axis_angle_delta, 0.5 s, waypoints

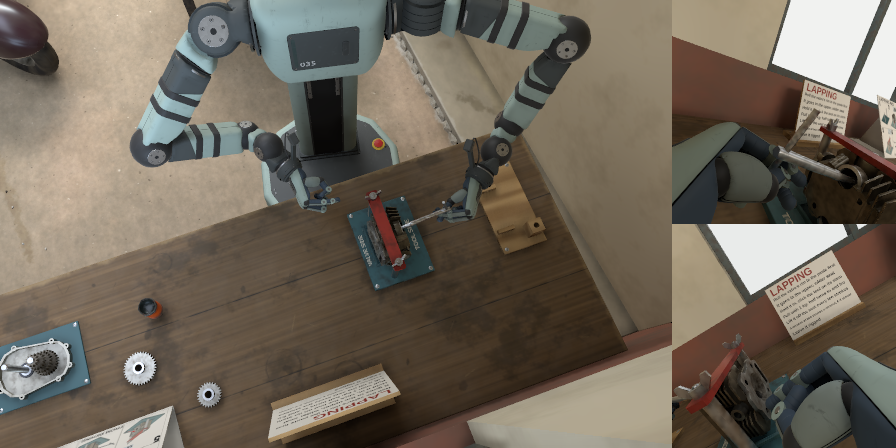R 378 -15 101, 28 94 -17, 96 -29 -1, 0, tips 17 37 67, 15 40 104, 5 37 62, -8 34 55. L 448 207 105, 18 -94 -31, -98 -14 -15, 0, tips 13 -52 97, 18 -35 103, 4 -24 94, -9 -37 46. Base. Camera 834 -45 1335, -31 2 -95, 13 99 -2

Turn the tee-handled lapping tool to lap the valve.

right position: -0.1 0.3 0.0; thumb: 0.0 0.0 0.0; index: 0.0 -0.1 0.0; middle: 0.0 0.0 0.0; ring: 0.0 0.0 0.0
left position: 0.5 -0.5 -0.1; rotation: 0.11 -0.96 -0.25 15.9; thumb: 0.6 -1.9 -1.5; index: -0.4 1.4 -0.9; middle: 0.0 0.1 -0.1; ring: 0.0 0.0 0.0
base: 0.0 0.0 0.1
